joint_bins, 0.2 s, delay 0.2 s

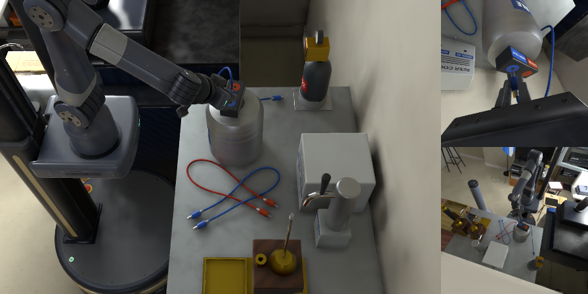R joints 16 13 106 50 52 87, 480 23 1084, 45 51 -74, -74 67 1, 16. Torso joints 519. Base. Camera 534 -818 2097, -6 55 -83, 100 4 -4

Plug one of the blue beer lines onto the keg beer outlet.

128 129 131 132 126 122 1 128 128 128 128
